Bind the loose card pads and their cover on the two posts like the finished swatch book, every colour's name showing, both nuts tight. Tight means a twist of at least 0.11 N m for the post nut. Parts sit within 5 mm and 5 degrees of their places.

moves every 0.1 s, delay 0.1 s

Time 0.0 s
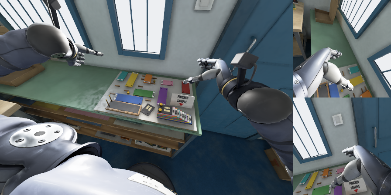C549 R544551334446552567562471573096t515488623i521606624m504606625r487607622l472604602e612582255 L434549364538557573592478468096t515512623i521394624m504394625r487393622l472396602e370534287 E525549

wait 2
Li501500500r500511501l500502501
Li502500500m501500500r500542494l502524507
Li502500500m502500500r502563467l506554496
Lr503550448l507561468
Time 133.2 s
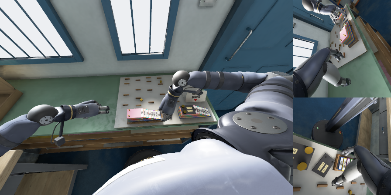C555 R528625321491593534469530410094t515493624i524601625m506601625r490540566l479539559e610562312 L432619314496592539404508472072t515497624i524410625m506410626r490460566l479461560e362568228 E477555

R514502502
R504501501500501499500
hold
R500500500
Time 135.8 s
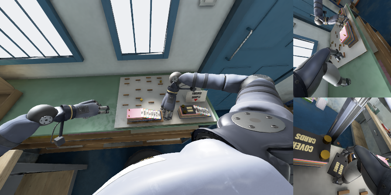C555 R533640325500600500467500406079t515500624i524593625m506594625r490540566l479539559e604569316 L432618314496592539404508472072t515497624i524410625m506410626r490460566l479461560e363568228 E477555

Rt499500500i500499500m500495500
Rt500509500i500496500m500497500r500500499
Rt500509501r500500498l500500499
Rt501510500m500497500l500500498
Ri500496500m500496500r500501498
hold
Rt500509501l500500499
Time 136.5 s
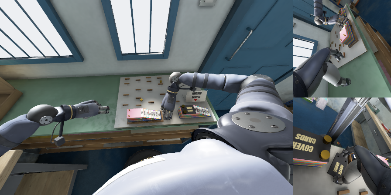C555 R533640325500600500467500406075t515502624i524591625m506592625r490540565l479539558e604569316 L432618314496592539404508472072t515497624i524410625m506410626r490460566l479461560e363568228 E477555

hold
hold
hold
hold
hold
hold
hold
hold
hold
hold
hold
hold
hold
hold
hold
hold
hold
Rt501509501i499496501r500500499
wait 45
Rt501505500i500497500m500498500
Rt500501500i500499500m500499500
Rt500499500i500501500m500501500
Rt500498500i500503500m500503500
Rt500497500i500504500m500504500
Rt500496500i500504500m500504500
Rt500498500m500504500
Rm500504500
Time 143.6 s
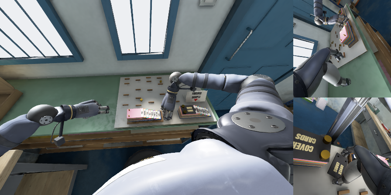C555 R533640325500600500467500406083t515497624i524596625m506595625r490541563l479539557e604569316 L432618314496592539404508472072t515497624i524410625m506410626r490460566l479461560e363567228 E477555

hold
R500501500499500500500
hold
R500501500499500500500
hold
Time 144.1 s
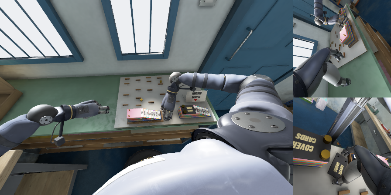C555 R533640325500600499467499406086t515497624i524597625m506598625r490541563l479539557e604569316 L432618314496592539404508472072t515497624i524410625m506410626r490460566l479461560e363567228 E477555

R500500500
Rm500499500
hold
Rt500501501
Rt500505500i500495500m500494500r500499503l500500503
Rt500504500
Ri500495500m500494501
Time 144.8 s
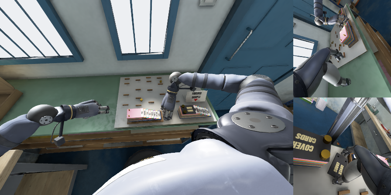C555 R533640325500600499467499406081t515498625i524594625m506594625r490540564l479539558e604569316 L432618314496592539404508472072t515497624i524410625m506410626r490460566l479461560e363568228 E477555

Rt500504500i500495500m500495500
Rt500501500i500495500m500495500
Rt500503500i500498500m500499500
Rt501520501i499492501m500492500r500501498l500500498
Rt502537498i499485500m500485498r500500497
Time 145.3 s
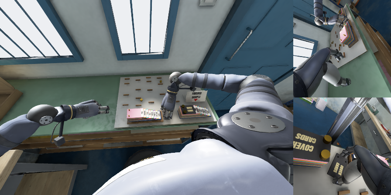C555 R533640325500600499467499406077t515498624i524590625m506590625r490540566l479539560e604569316 L432618314496592539404508472072t515497624i524410625m506410626r490460566l479461560e363567228 E477555

Rt502544495i499480499m499481497l501500497
Rt502540495i499481499r500500497
Rt502533496m500485498r500500497l501501498
R501505500t502528495m500484498r500500497l500500498
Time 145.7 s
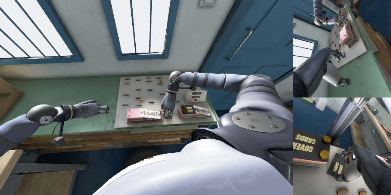C555 R533639325500600499467499406060t515511625i523584626m506587625r490540563l479540557e604569317 L432618314496592539404508472072t515497624i524410625m506410626r490460566l479461560e363568228 E477555

R501503500t502530495i499486499r500500497l500500498
R502497500t502531494i499485498m500483497l500500498
R502491500
R502487500t503533493i499484498m499482496r499501498l500501498
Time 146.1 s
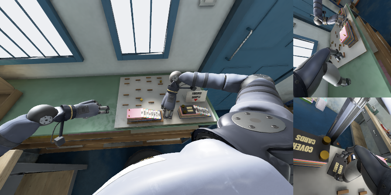C555 R533638325500600499467499406060t514511625i524584626m506587625r491540559l479540554e604569316 L432618314496592539404508472072t515497624i524410625m506410626r490460566l479461560e363568228 E477555

R502488500
Rt504535492i498483498m499481496l500501498
Rr500501499
hold
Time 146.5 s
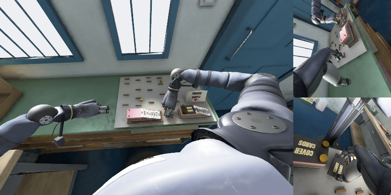C555 R534634325500600499467499406060t514511625i524584626m506587625r490541557l478541552e605567316 L432618314496592539404508472072t515497624i524410625m506410626r490460566l479461560e363567228 E477555

hold
R495488499500503500500r500502499
R489476497500506499500
R479468496501513499500
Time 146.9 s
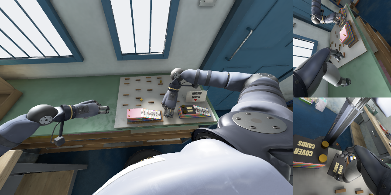C555 R533632325500600499465498406060t514511625i524584626m506587625r490542556l478541551e605566315 L432618314496592539404508472072t515497624i524410625m506410626r490460566l479461560e363567228 E477555

R469466494501519498500
R462468493500524498500
R458473493500526498500
R454482492501529498500
